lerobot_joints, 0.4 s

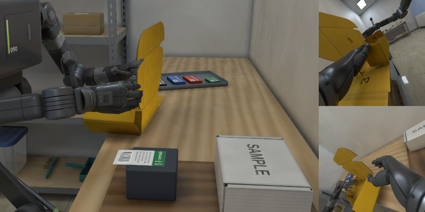R joints 39 54 -33 91 134 -48 11, 504 -188 1004, -22 96 -18, 97 22 1, 45, tips 19 42 121, 21 103 125, 4 102 125, -13 103 121, -28 101 104. L joints 9 30 2 97 102 -79 -66, 405 185 833, 7 -62 -78, -28 74 -61, 28, tips 49 -106 74, 27 -144 97, 4 -153 102, -18 -145 97, -39 -122 86. Torso joints 270. Base. Camera 890 -1153 1302, -25 91 -32, 96 27 1
{"right_j1.pos": 38.6, "right_j2.pos": 54.4, "right_j3.pos": -33.1, "right_j4.pos": 90.8, "right_j5.pos": 133.8, "right_j6.pos": -48.3, "right_j7.pos": 10.5, "right_grip.pos": 47, "right_thumb_x.pos": 18.6, "right_thumb_y.pos": 42.1, "right_thumb_z.pos": 121.5, "right_index_x.pos": 21.4, "right_index_y.pos": 102.6, "right_index_z.pos": 125.2, "right_middle_x.pos": 4.1, "right_middle_y.pos": 102.1, "right_middle_z.pos": 125.0, "right_ring_x.pos": -12.7, "right_ring_y.pos": 103.0, "right_ring_z.pos": 121.3, "right_little_x.pos": -27.7, "right_little_y.pos": 100.7, "right_little_z.pos": 104.3, "left_j1.pos": 9.4, "left_j2.pos": 30.0, "left_j3.pos": 1.9, "left_j4.pos": 97.1, "left_j5.pos": 101.9, "left_j6.pos": -78.8, "left_j7.pos": -66.0, "left_grip.pos": 29, "left_thumb_x.pos": 49.2, "left_thumb_y.pos": -105.7, "left_thumb_z.pos": 74.3, "left_index_x.pos": 27.2, "left_index_y.pos": -143.7, "left_index_z.pos": 96.6, "left_middle_x.pos": 4.3, "left_middle_y.pos": -153.5, "left_middle_z.pos": 102.0, "left_ring_x.pos": -17.8, "left_ring_y.pos": -145.1, "left_ring_z.pos": 97.1, "left_little_x.pos": -39.3, "left_little_y.pos": -122.5, "left_little_z.pos": 85.6, "t1.pos": 270.2, "forward.pos": 0.0, "left.pos": 0.0, "turn_left.pos": 0.0}

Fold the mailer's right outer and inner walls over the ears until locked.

{"right_j1.pos": 22.4, "right_j2.pos": 49.5, "right_j3.pos": -18.2, "right_j4.pos": 94.0, "right_j5.pos": 137.9, "right_j6.pos": -53.0, "right_j7.pos": -27.9, "right_grip.pos": 47, "right_thumb_x.pos": 18.7, "right_thumb_y.pos": 42.3, "right_thumb_z.pos": 121.4, "right_index_x.pos": 21.4, "right_index_y.pos": 102.5, "right_index_z.pos": 125.3, "right_middle_x.pos": 4.2, "right_middle_y.pos": 102.0, "right_middle_z.pos": 125.0, "right_ring_x.pos": -12.9, "right_ring_y.pos": 102.4, "right_ring_z.pos": 121.1, "right_little_x.pos": -28.1, "right_little_y.pos": 102.0, "right_little_z.pos": 103.5, "left_j1.pos": 10.1, "left_j2.pos": 30.0, "left_j3.pos": 0.9, "left_j4.pos": 95.9, "left_j5.pos": 101.4, "left_j6.pos": -79.2, "left_j7.pos": -64.9, "left_grip.pos": 30, "left_thumb_x.pos": 49.0, "left_thumb_y.pos": -105.1, "left_thumb_z.pos": 74.9, "left_index_x.pos": 27.3, "left_index_y.pos": -143.3, "left_index_z.pos": 97.1, "left_middle_x.pos": 4.7, "left_middle_y.pos": -153.5, "left_middle_z.pos": 101.8, "left_ring_x.pos": -17.8, "left_ring_y.pos": -145.1, "left_ring_z.pos": 97.1, "left_little_x.pos": -42.2, "left_little_y.pos": -119.6, "left_little_z.pos": 88.5, "t1.pos": 270.1, "forward.pos": 0.0, "left.pos": 0.0, "turn_left.pos": 0.0}
